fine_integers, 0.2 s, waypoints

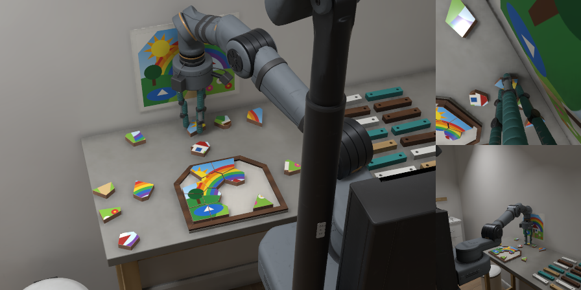R 695 180 804, 1 0 -100, 99 17 1, 35. Base. Camera -728 488 1947, 74 -19 -64, -27 -96 -2
69464,18016,80445,20199,24023,87,3487,0,0,0

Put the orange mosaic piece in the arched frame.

68499,18369,83891,20201,24045,-6,0,52,-10,0
